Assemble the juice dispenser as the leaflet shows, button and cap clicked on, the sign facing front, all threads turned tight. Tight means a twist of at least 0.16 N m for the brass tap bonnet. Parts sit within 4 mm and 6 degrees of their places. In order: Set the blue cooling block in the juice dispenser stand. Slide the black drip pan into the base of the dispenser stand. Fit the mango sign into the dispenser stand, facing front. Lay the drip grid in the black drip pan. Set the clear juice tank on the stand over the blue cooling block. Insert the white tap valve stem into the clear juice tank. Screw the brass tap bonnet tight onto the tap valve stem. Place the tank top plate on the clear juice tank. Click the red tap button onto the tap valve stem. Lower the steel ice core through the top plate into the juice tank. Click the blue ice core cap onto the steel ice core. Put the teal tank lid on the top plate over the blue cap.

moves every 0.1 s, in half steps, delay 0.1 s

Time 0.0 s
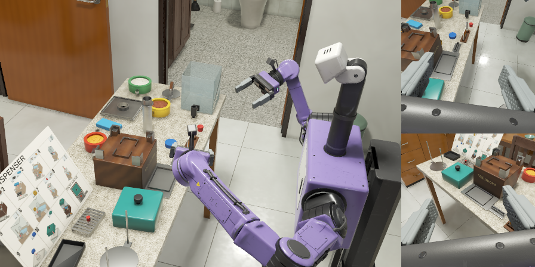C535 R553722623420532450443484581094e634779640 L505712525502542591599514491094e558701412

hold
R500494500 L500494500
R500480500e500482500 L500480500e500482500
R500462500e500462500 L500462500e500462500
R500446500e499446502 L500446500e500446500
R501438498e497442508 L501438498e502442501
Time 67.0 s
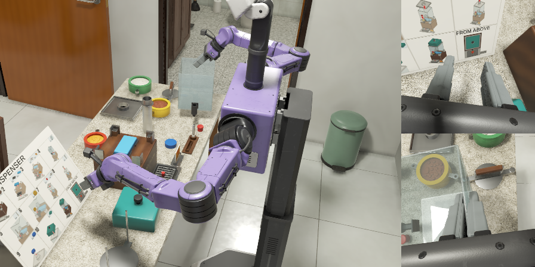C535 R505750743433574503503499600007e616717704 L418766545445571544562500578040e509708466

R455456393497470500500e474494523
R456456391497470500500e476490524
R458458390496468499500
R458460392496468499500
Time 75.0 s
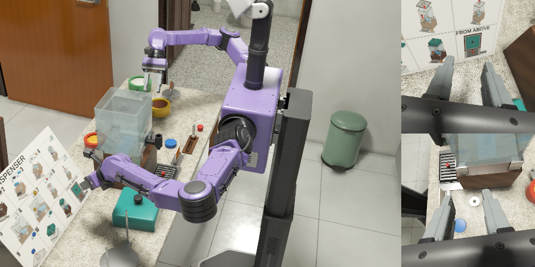C535 R465735649493575434401501511040e543706723 L418767545445571544562500578040e509708466

R591576562503490500500
R591576562501492498500
R592578561501492498500
R591580559501492498500
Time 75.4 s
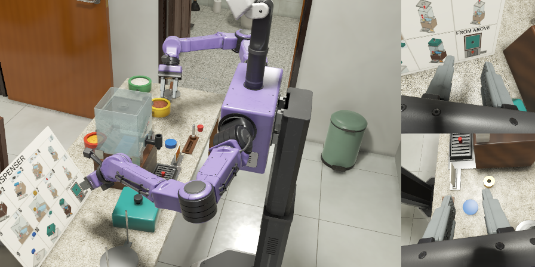C535 R481748660496576435400501506040e561710726 L418767545445571544562499578040e509708466

R592580558503490500500
R589582555503492500500
R585584547503492500500
R573582530
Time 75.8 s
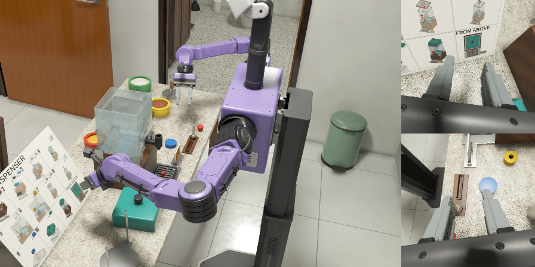C535 R497762670499576435400500501040e579711725 L418767545445571544562500578040e509708466

R551570507
R529554490500498500500
hold
R502512494
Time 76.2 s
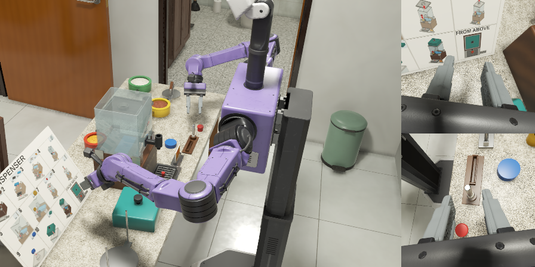C535 R508776673501576435400500499040e587712723 L418766545445571544562500578040e509708466

hold
hold
R500516487
R500534474503498500500
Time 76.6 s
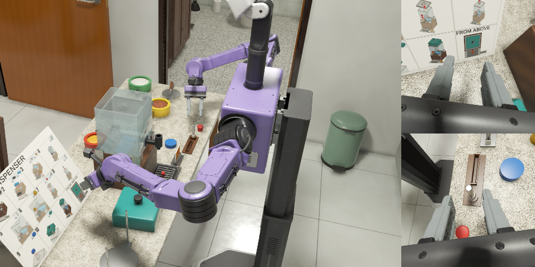C535 R508777672501576435400500499040e586712723 L418766545445571544562500578040e509708466

R500550462
R498552458
R500544462
R501532473
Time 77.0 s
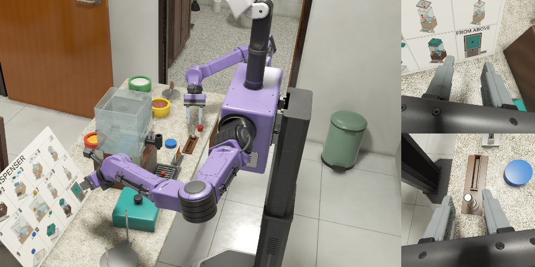C535 R507786665502577436400501498040e581713724 L418767545445571544562500578040e509708466

R501516486
hold
hold
hold
R500500500500500500460
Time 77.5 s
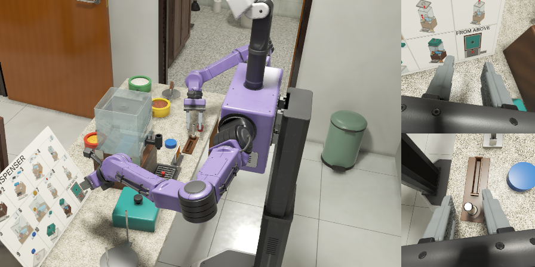C535 R508788663502577436400500498040e579713725 L418766545445571544562500578040e509708466

hold
hold
hold
hold
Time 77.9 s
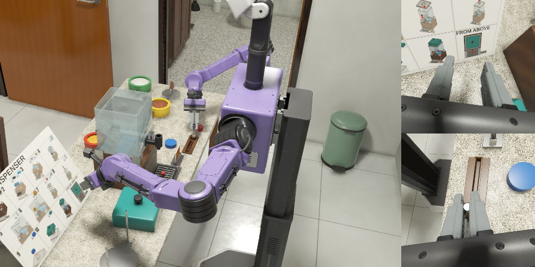C535 R508788663502577436400500498010e579713725 L418767545445571544562500578040e509708466

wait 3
R498476499
R497452495500502500500
R487424482500504500500
R474412462499506502500
R460410438499508502500
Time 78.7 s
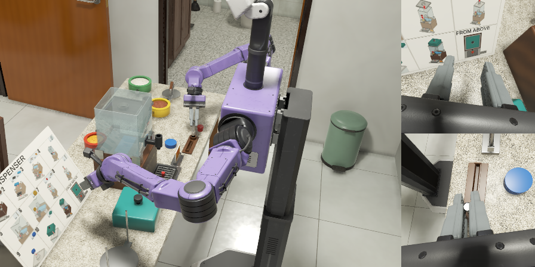C535 R507781662501577436400500499010e581713724 L418767545445571544562500578040e509708466

R450418422500510500500
R446424414500514500500
R446426411500516500500
R447426409499516502500e415494504 Le498500499
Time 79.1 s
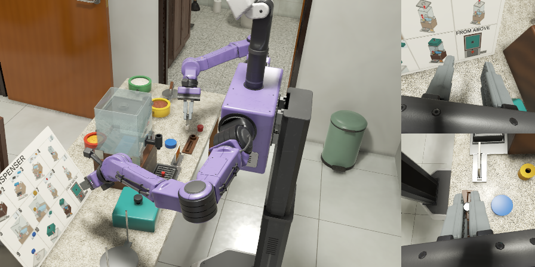C535 R499767650497578437400500505010e573712726 L418767545445571544562500578040e509708466

R451428407497518500500
R454428404497518500500
R455428403499520502500
R458428402499522502500
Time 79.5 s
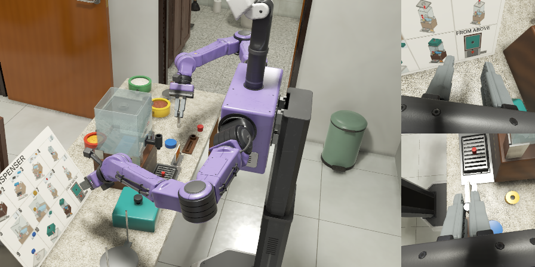C535 R490754634491577437401501515010e556710726 L418766545445571544562500578040e509708466

R460428402499522502500
R462428400499524502500
R462430400499524502500
R462432400499524502500
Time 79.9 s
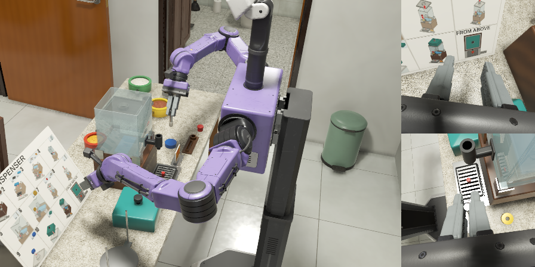C535 R482739615481578440405500530010e533702718 L418766545445571544562500578040e509708466

R462436400499524502500e402454430
R463450409499522502500
R467472423499518502500
R477502449499512502500
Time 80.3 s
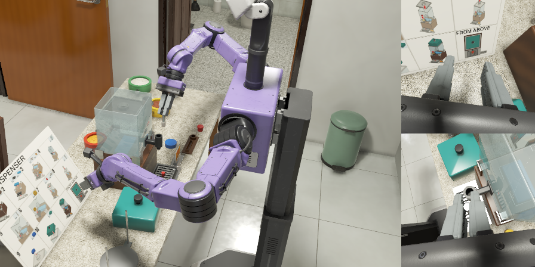C535 R475729598473578443409500543010e517694707 L418767545445571544562500578040e509708466

R487524472
R493526489499504502500
hold
hold
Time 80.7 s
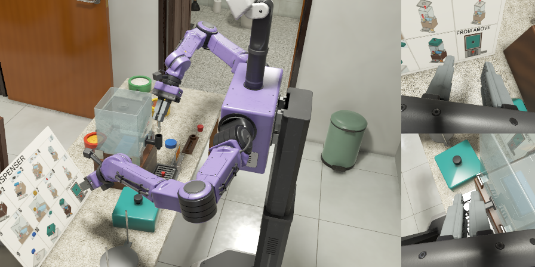C535 R473732592470577444411500546010e514695703 L418767545445571544562500578040e509708466

hold
hold
R500502500
R500506500
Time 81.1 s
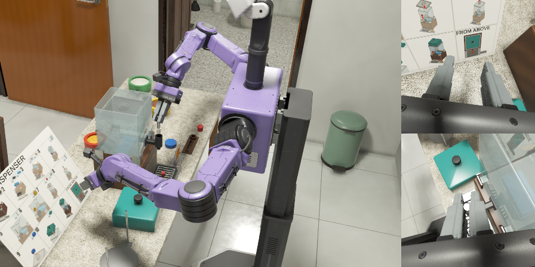C535 R473732592470577444412499547010e514695703 L418767545445571544562500578040e509708466

R500512500498498499500
R500514500
R500514500
R500512500
